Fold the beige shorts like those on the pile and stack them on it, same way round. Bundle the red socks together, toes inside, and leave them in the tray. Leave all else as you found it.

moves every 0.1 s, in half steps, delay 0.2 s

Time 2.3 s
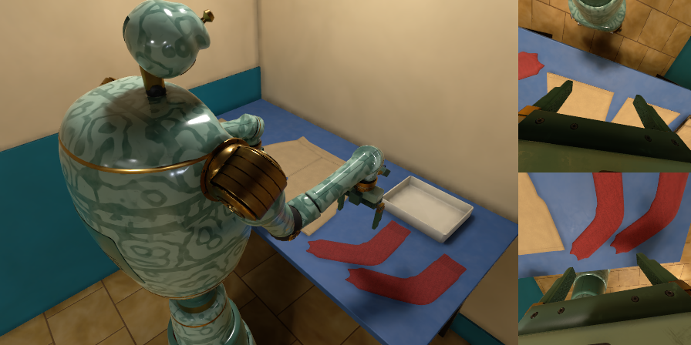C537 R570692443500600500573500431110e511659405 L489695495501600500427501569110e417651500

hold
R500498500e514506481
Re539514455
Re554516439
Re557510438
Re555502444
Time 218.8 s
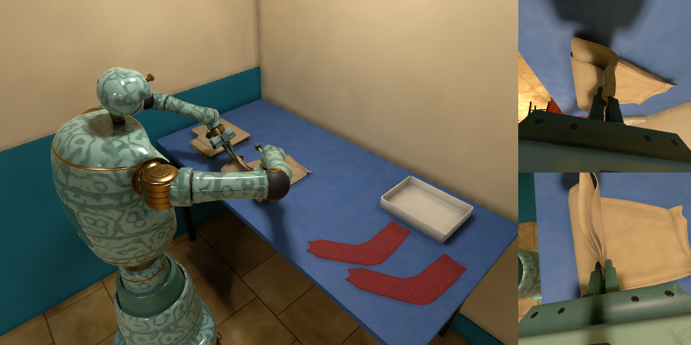C537 R494725540477582552574480564005e507657443 L465725574549582471573479565005e368660599

B522500500
B521500500
B520500500
B518500500
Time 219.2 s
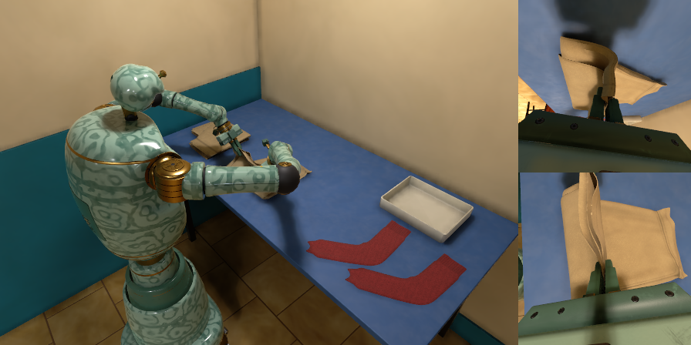C537 R502725547477582552574480565005e514657449 L472725581549582471573479565005e375660605

B516500500
B514500500
B512500500
B510500500
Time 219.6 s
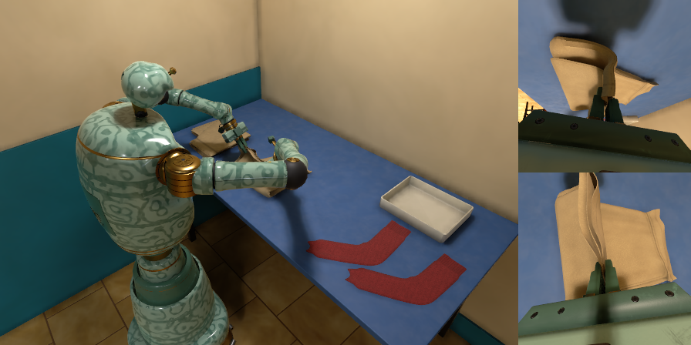C537 R508725552477582552574480565005e521657455 L478725586549582471573479565005e382660611

B508500500
B506500500
hold
hold
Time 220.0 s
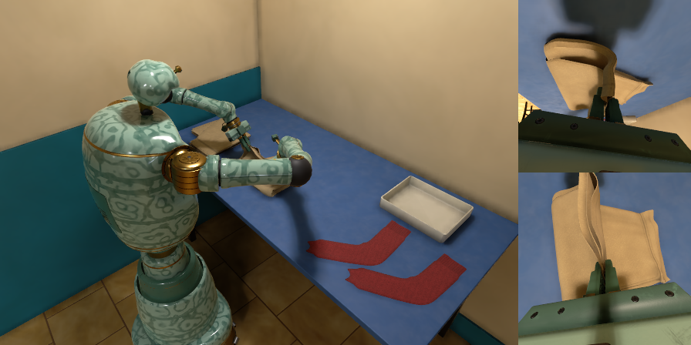C537 R511725555477582552574480565005e523657457 L481725589549582471573479565005e384660613

hold
hold
hold
R505504504497500503500 L505504506497500503500
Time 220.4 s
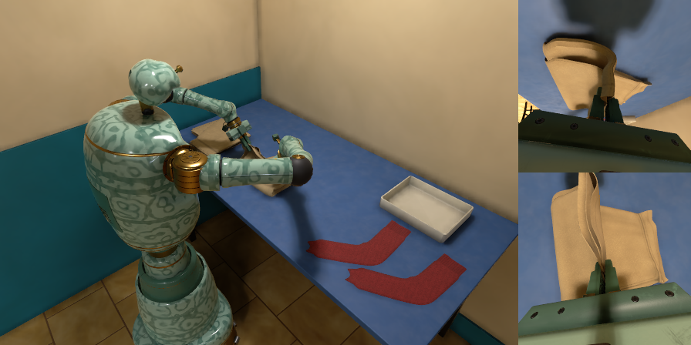C537 R511725555477582552574480565005e524657458 L481725589549582471573479565005e385660614

R510508509494500506500 L510508509494500506500
R515514513491500510500 L515512513491500510500
R516518515490500512500 L516516515490500512500
R518520516488500513500 L518520516488500513500
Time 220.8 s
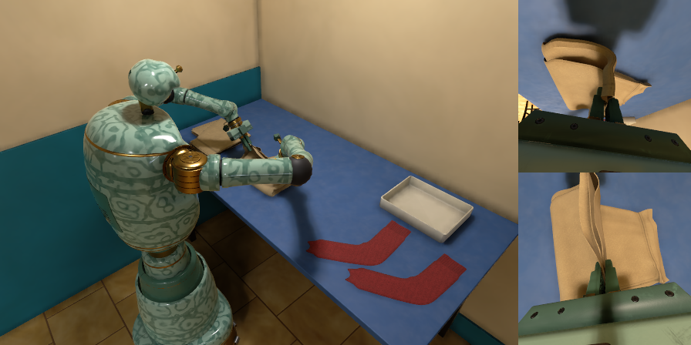C537 R513726557474583550574484565005e523659461 L483726590546583468574483565005e388662613

R518522516487500515500 L520522517487500515500
R518522516487500515500 L518524516487500515500
R518524516488500513500 L518524516487498515500
R516524515488500513500 L516524515490498514500
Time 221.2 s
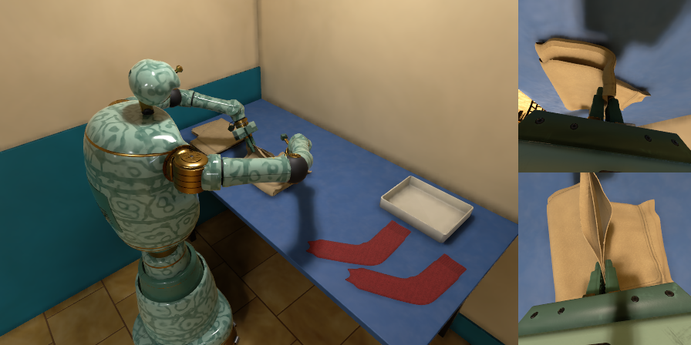C537 R517731560466584542575497566005e520664470 L487731594538584460575497566005e397666608

R514524515488502511500 L515524513490500512500
R513520512491502510500 L513520512493500510500
R508516507493500508500 L508518507493500508500
R503510503496500505500 L503508503496500505500
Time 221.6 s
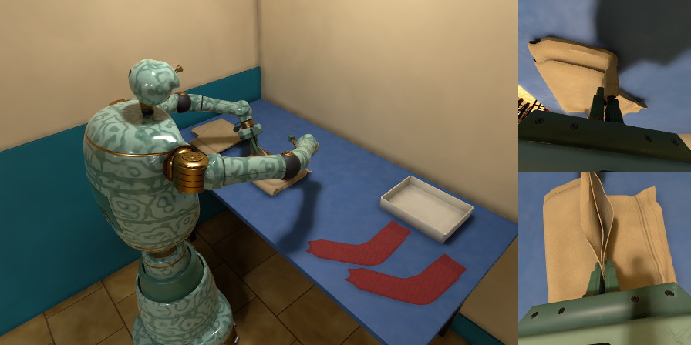C537 R520736563458583536575510566005e514669482 L490736597530583454575510566005e408670601

hold
hold
L500500500
hold
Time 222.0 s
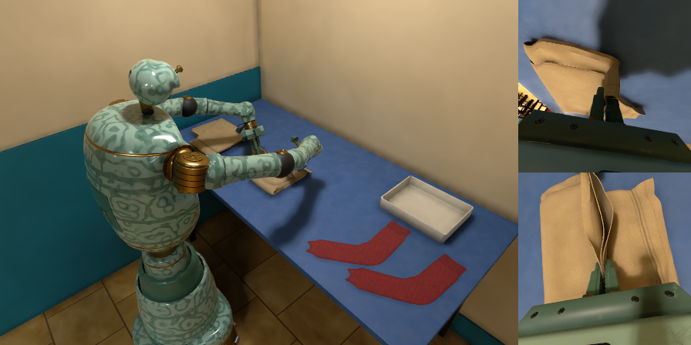C537 R521738564455583534574514565005e512670485 L491738598527583452574514565005e411671599

hold
hold
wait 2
L499498502
hold
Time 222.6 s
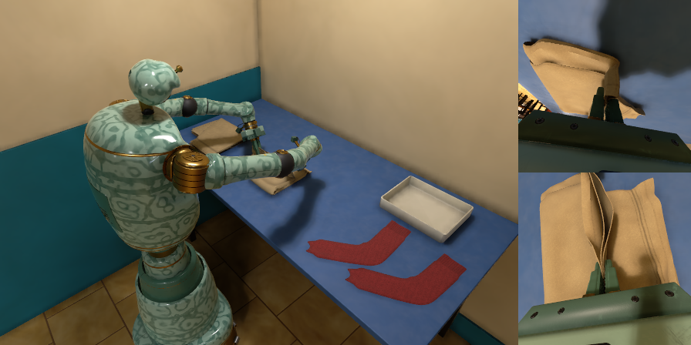C537 R521738564455583534574514565005e512670485 L491738598527583452574513565005e411671599

hold
hold
R503498503501498496530e498508499 L504500501501500498530
R506498506504498493500e499508498 L507500504504500495500
R510498509507500492500e502506494 L508498507507500492500
